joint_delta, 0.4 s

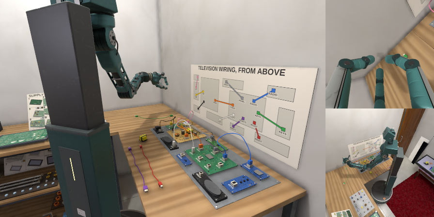R joints -12 32 78 -76 -48 -112, 748 -30 1073, 65 -44 -62, -51 36 -78, 28, tips 0 -22 152, 19 11 152, -20 11 152. Torso joints 755. Base. Camera -535 -575 1294, 87 39 -28, 40 -92 -5

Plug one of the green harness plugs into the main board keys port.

R500502489495502510501t500500500i500500500m500500500 T457 B500500500
